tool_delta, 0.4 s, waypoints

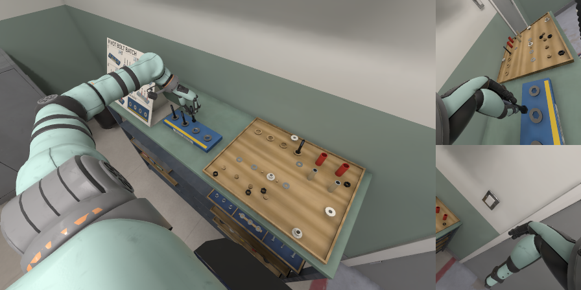R 506 74 -24, 0 100 0, 64 0 76, 81, tips 13 -10 103, 18 89 104, 3 90 105. L -129 451 539, 0 100 0, -100 0 4, 2, tips 13 -32 105, 20 -46 105, 5 -48 106. Base. Head 40 47. Camera 582, -4 77 63, 100 6 0

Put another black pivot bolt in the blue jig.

R500500500500500500500 L500502506499500500498t500495498i500502499m500503499 B500500500
